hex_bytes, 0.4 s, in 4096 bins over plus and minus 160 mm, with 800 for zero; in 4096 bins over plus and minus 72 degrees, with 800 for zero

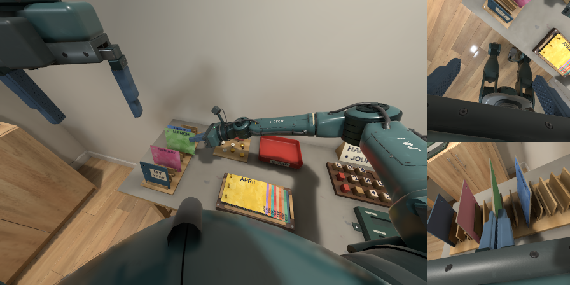R -85 411 409, -90 41 16, 27 21 94, 1. L -184 128 189, 0 100 0, 99 0 14, 110. Base. Head -8 47. Camera 528, 0 73 69, 100 0 0

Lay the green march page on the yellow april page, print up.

7607E63BE8117F9835FF7800800800800800800000800800800800800
